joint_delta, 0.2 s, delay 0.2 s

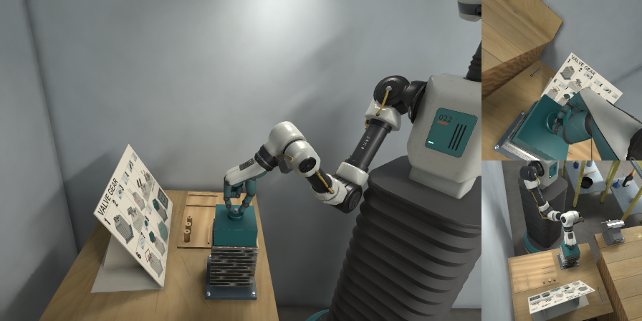R joints 25 1 108 -21 -99 27, 508 -293 246, 4 0 -100, 81 -58 4, 4, tips 17 34 125, 16 61 126, 7 44 69, -10 42 62, -22 41 56. Torso joints 401. Base. Camera 942 199 698, -60 -68 -43, -77 63 8

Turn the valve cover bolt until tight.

R500500500500500500496t490508499i510494499m500500499r500500500l500500499 B500500500
